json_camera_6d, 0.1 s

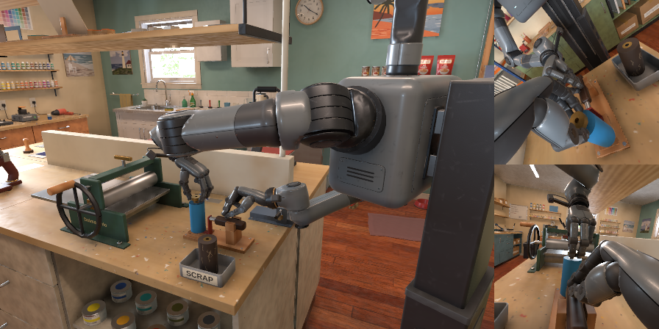R -63 151 959, -72 69 8, -59 -66 46, 0, tips 16 40 123, 24 49 124, 6 50 124, -13 41 62. L -165 103 994, 2 95 30, -96 -7 28, 25, tips 17 -26 124, 25 -69 124, 6 -68 124, -14 -42 56. Base. Camera 529, -1 -96 -29
{"right": {"position": [-0.063, 0.151, 0.959], "rotation": [-0.372, -0.283, -0.884, -0.589, -0.664, 0.461], "gripper": 0.000, "thumb": [0.016, 0.040, 0.123], "index": [0.024, 0.049, 0.124], "middle": [0.006, 0.050, 0.124], "ring": [-0.013, 0.041, 0.062]}, "left": {"position": [-0.165, 0.103, 0.994], "rotation": [-0.283, 0.290, -0.914, -0.959, -0.069, 0.275], "gripper": 0.025, "thumb": [0.017, -0.026, 0.124], "index": [0.025, -0.069, 0.124], "middle": [0.006, -0.068, 0.124], "ring": [-0.014, -0.042, 0.056]}, "base": [0.000, 0.000, 0.000]}

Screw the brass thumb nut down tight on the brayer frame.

{"right": {"position": [-0.064, 0.162, 0.963], "rotation": [-0.381, -0.285, -0.879, -0.596, -0.651, 0.470], "gripper": 0.000, "thumb": [0.017, 0.047, 0.121], "index": [0.024, 0.047, 0.123], "middle": [0.006, 0.046, 0.123], "ring": [-0.013, 0.041, 0.062]}, "left": {"position": [-0.167, 0.105, 0.996], "rotation": [-0.073, 0.288, -0.955, -0.997, -0.011, 0.073], "gripper": 0.028, "thumb": [0.017, -0.024, 0.123], "index": [0.025, -0.070, 0.124], "middle": [0.006, -0.068, 0.124], "ring": [-0.013, -0.042, 0.057]}, "base": [0.000, 0.000, 0.000]}
